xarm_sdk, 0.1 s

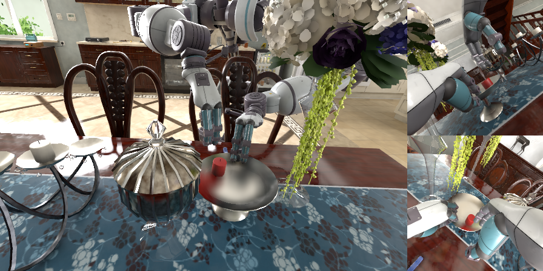R 684 436 180, -10 -3 -99, 57 81 -9, 74, tips 21 11 153, 30 105 155, 6 106 154. L 635 522 105, 62 30 -72, -64 -32 -69, 0, tips 23 -47 153, 35 -64 155, 6 -65 153. Camera 1070 756 441, -66 -57 -49, -67 74 4
right.set_servo_cartesian([684.1, 436.0, 179.5, -175.0, -3.8, 144.5])
right.set_gripper_position(529)
right.move_thumb(21.4, 10.9, 153.2)
right.move_index(29.7, 104.9, 154.9)
right.move_middle(5.8, 105.7, 154.5)
left.set_servo_cartesian([635.1, 522.2, 105.3, -136.0, -0.4, -63.6])
left.set_gripper_position(0)
left.move_thumb(23.3, -46.9, 153.4)
left.move_index(35.0, -63.9, 155.1)
left.move_middle(6.4, -64.7, 153.0)

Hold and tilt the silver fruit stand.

right.set_servo_cartesian([684.0, 435.6, 179.5, -175.0, -3.8, 144.5])
right.set_gripper_position(533)
right.move_thumb(21.6, 10.4, 153.2)
right.move_index(29.8, 104.5, 154.9)
right.move_middle(5.9, 105.9, 154.5)
left.set_servo_cartesian([622.4, 489.7, 106.0, -136.1, -0.3, -63.9])
left.move_thumb(24.7, -74.9, 141.7)
left.move_index(28.3, -43.9, 146.0)
left.move_middle(6.0, -60.1, 150.3)
